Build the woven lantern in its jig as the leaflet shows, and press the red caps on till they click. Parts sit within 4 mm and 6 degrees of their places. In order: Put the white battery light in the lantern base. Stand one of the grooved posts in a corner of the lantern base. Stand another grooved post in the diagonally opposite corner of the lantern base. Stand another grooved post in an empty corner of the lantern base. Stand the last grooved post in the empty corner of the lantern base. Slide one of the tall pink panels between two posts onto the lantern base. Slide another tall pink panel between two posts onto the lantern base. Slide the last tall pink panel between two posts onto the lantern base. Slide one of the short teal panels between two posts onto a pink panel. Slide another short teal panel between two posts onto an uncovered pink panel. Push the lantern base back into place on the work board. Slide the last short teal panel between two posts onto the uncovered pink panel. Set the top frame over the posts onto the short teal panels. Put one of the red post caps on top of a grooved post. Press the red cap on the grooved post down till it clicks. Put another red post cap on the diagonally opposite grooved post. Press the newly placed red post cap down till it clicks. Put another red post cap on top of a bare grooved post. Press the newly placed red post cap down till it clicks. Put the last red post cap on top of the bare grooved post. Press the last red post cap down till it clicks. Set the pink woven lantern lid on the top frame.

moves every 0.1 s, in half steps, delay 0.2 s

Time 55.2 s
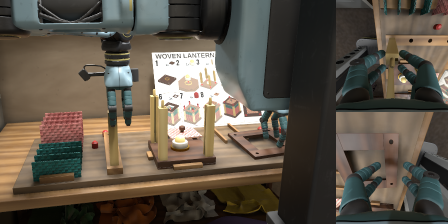C517 R579590477499600502532502405045t519469631i519531631m481531631r481469631e644494475 L470567451500600500480500598025t518521631i519480631m481480631r481520631e434502384

Lt500494498i500508498m500508498r500492498
Lt500487495i500520492m500519492r500481492
Lt500480490i500530484m500527485r500473485
Lt500483492i500526486m500520489r500480489
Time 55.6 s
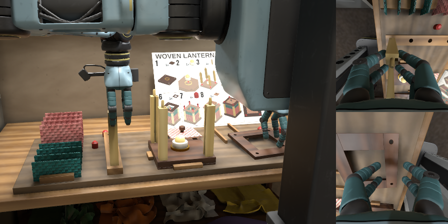C517 R579590477499600502532502405045t519469631i519531631m481531631r481469631e644494475 L470567451500600500480500598018t518517631i519483631m481486630r481514630e434502384

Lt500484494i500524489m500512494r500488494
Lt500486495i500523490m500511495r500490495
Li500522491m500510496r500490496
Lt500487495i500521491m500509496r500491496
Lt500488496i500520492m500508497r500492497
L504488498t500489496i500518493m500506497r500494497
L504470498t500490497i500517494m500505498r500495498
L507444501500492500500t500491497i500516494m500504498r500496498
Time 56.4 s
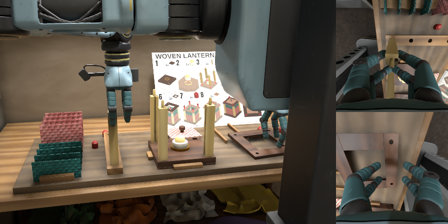C517 R579590477499600502532502405045t519469631i519531631m481531631r481469631e644494475 L470567451501600500480500598016t518516631i519484631m481494627r481506627e434502384

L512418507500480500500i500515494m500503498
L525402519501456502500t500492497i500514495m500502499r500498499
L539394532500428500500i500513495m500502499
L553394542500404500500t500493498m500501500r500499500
